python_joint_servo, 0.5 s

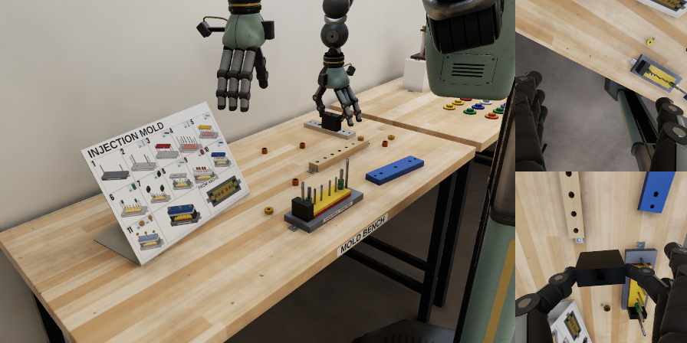R joints 106 32 -113 130 -70 2 25, 385 -130 209, -1 0 -100, -94 35 1, 50, tips 0 -35 145, 23 78 145, 0 32 147, -23 79 145. L joints -15 136 22 119 -65 38 -126, 438 350 412, 0 0 -100, 0 -100 0, 126, tips 0 76 145, 23 -74 147, 0 -74 147, -23 -74 147. Torso joints 876. Base. Camera 92 1113 655, 36 -82 -45, -92 -38 -4
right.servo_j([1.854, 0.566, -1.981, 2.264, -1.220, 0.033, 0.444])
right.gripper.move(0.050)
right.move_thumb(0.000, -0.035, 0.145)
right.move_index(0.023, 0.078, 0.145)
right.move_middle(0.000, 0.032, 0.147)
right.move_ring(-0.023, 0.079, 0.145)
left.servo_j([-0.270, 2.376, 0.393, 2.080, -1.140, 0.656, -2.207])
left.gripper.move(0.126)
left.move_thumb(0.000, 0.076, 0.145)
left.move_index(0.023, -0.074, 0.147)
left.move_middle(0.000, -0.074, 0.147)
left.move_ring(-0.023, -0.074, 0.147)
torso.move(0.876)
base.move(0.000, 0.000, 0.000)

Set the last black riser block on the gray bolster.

right.servo_j([1.816, 0.224, -1.845, 2.282, -1.240, 0.051, 0.863])
right.gripper.move(0.036)
right.move_thumb(0.000, -0.019, 0.141)
right.move_middle(0.000, 0.007, 0.140)
left.servo_j([-0.269, 2.375, 0.392, 2.079, -1.140, 0.657, -2.208])
